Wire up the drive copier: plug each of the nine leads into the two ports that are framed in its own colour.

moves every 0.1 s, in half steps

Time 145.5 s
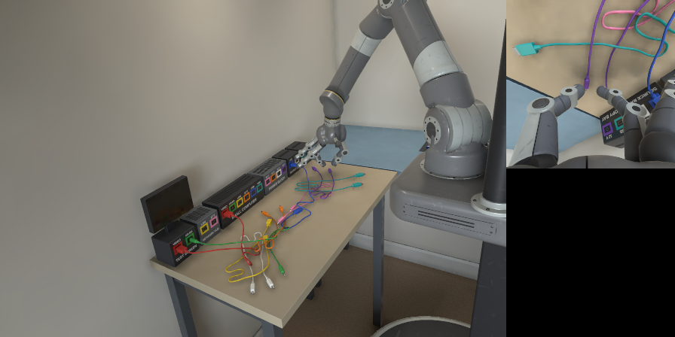C523 R556651592492598521400493496021t500477676i530624657m500521678r470625657e599508527

R500484500500496500500t500504500m500496500
R502468501498490499500t500506498i500499501m500490496r500499501
R500470503497470497500t500502500i500500499m500497500r500500499
R498482506493450497500t500506498i500499501m500490496r500499501
R495494509491436495500t500513495i500496503m500480491r500496503
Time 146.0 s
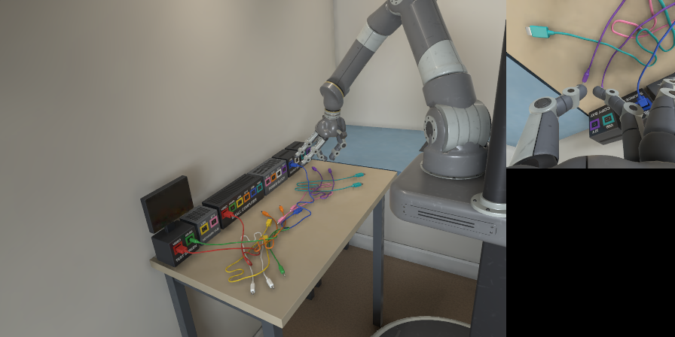C523 R555645593490598514405495468005t500483674i530622660m500511675r470622660e606508527

R492498509491426492500t500501500i500502498m500498500r500502498
R491500508492418491500t500496502i500503497m500510504r500503497
R491500508493412489500m500511505
R492502509496412489500
R491502508497416487500t500498501
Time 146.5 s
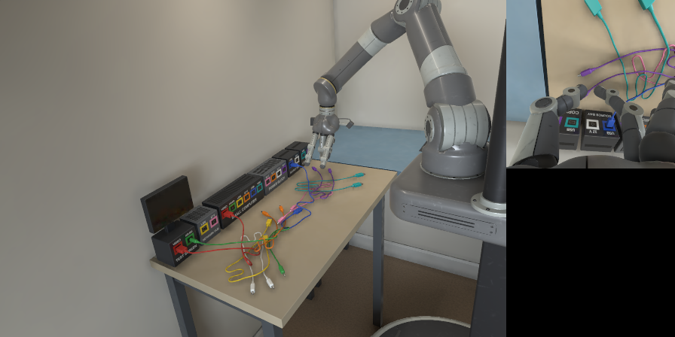C523 R553645595494600501458498409011t500482675i530624657m500516678r470624657e614517537

R493502505499428489500m500501500
R495502503502444491500
R496514502502462494500
R496524502501480496500
R499520502501492498500
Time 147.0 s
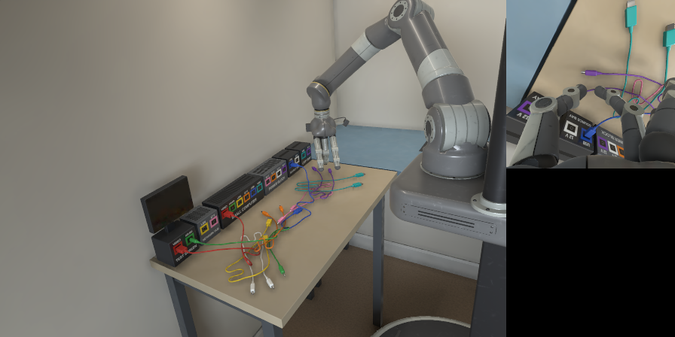C523 R552649596500600500497500400013t500481676i530624657m500517678r470624657e611522541

hold
hold
hold
hold
R498512499500502500500
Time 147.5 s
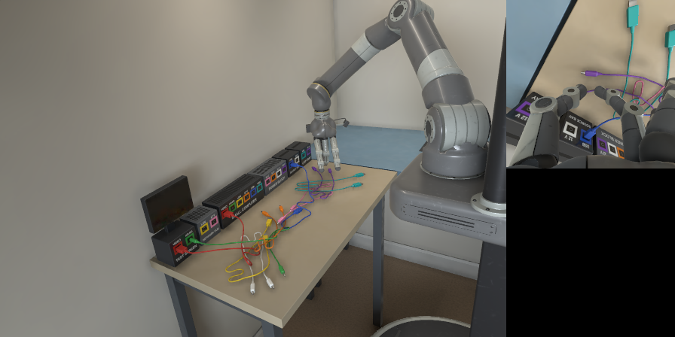C523 R552649596500600500497500400013t500481676i530624657m500517678r470624657e611522541

R498526499e502518514
R500532500500502500500
R500530500
R498526499
R500520500500502500500
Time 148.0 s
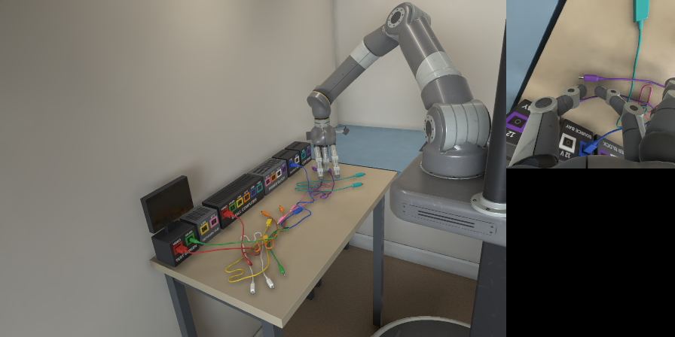C523 R552657596500600500496500400013t500481676i530624657m500517678r470624657e611527544

R513512500500506500500
R524504499500510500500
R530498498500516500500
R532498498500520500500
R528498497500518500500
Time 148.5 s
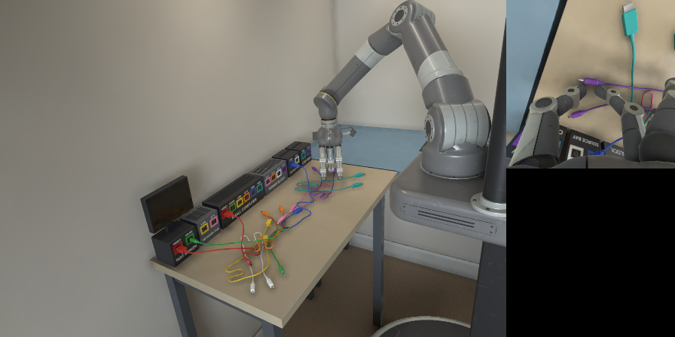C523 R559658595500600500482500402013t500481676i530624657m500517678r470624657e613526543

R520494498500514500500
R506482499
R496472502
R492470501
R493476499
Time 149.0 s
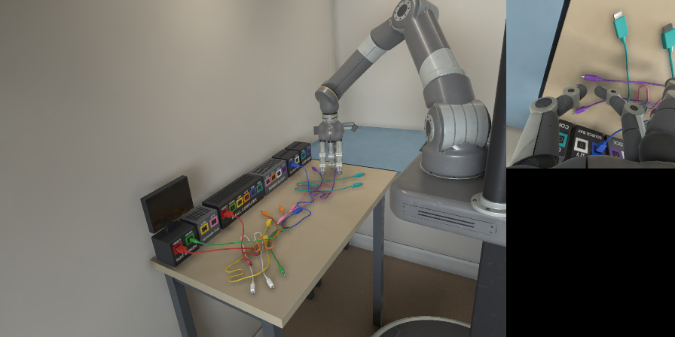C523 R559652596500600500478500403013t500481676i530624657m500517678r470624657e614522541

R494488501
hold
R500500500
hold
R501496498t500496500m500504500
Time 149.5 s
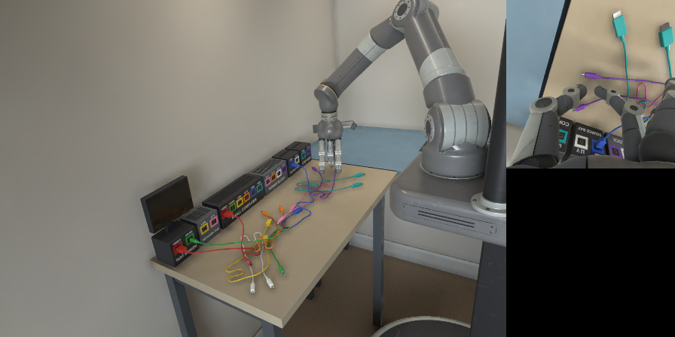C523 R559651596500600500478500403013t500481676i530624657m500517678r470624657e614521540

R500484500500504500500
R500470500500512500500
R504470498499528502500t500498500
R508480496499548502500
R511492496496564502500
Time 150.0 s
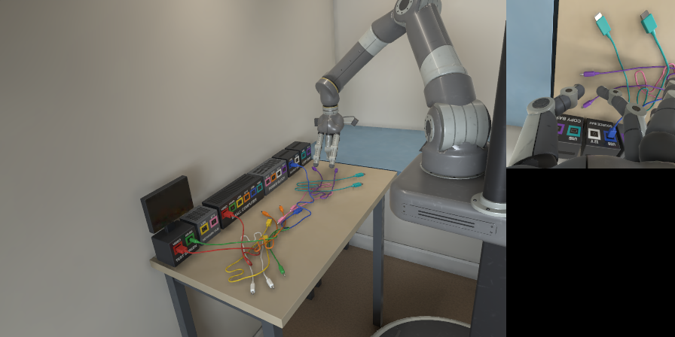C523 R560645595499600500451499413021t500477676i530624657m500521678r470624657e614517537

R509498495496576502500
R512500494497584503500
R512498492497586503500
R512500492497584503500e498486486
R511502493499580504500
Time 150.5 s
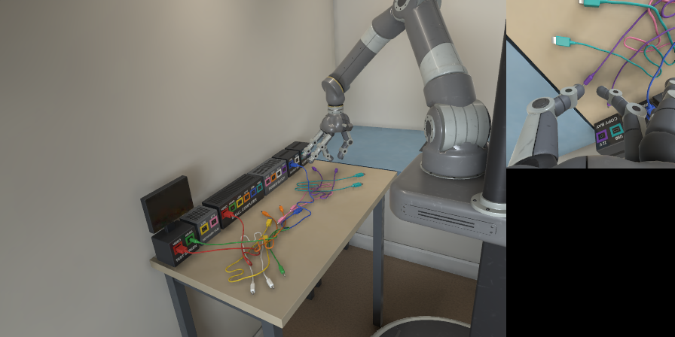C523 R563645593495600499403495476021t500477676i530624657m500521678r470624657e612513533

R511508496499568504500
R508514496500554503500
R504524498500532503500
R501528498500514500500
R501518498
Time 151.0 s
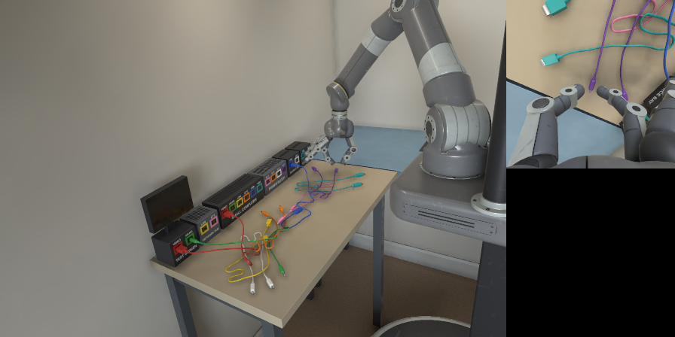C523 R565650593493600501401493512021t500477676i530624657m500521678r470624657e610513533

hold
hold
hold
R500502500
hold
hold
